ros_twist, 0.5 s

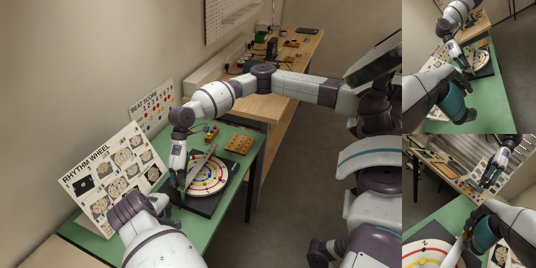R 679 144 152, 0 -1 -100, -20 98 -1, 18, tips 22 36 153, 34 76 155, 9 74 154. L 598 388 215, 1 0 -100, -42 91 0, 42, tips 22 -27 153, 34 -89 154, 9 -89 154. Base. Camera 246 748 923, 39 -70 -60, -89 -46 -4

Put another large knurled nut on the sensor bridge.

right_twist: {linear: {x: 0.001, y: 0.000, z: -0.004}, angular: {x: 0.00, y: 0.00, z: 0.00}}
right_gripper: {position: 0.003}
right_thumb: {thumb_x: 0.000, thumb_y: 0.000, thumb_z: 0.000}
right_index: {index_x: 0.000, index_y: 0.000, index_z: 0.000}
right_middle: {middle_x: 0.000, middle_y: 0.000, middle_z: 0.000}
left_twist: {linear: {x: 0.000, y: 0.000, z: 0.000}, angular: {x: 0.00, y: 0.00, z: 0.00}}
left_gripper: {position: 0.042}
left_thumb: {thumb_x: 0.000, thumb_y: 0.000, thumb_z: 0.000}
left_index: {index_x: 0.000, index_y: 0.000, index_z: 0.000}
left_middle: {middle_x: 0.000, middle_y: 0.000, middle_z: 0.000}
cmd_vel: {linear: {x: 0.000, y: 0.000}, angular: {z: 0.000}}
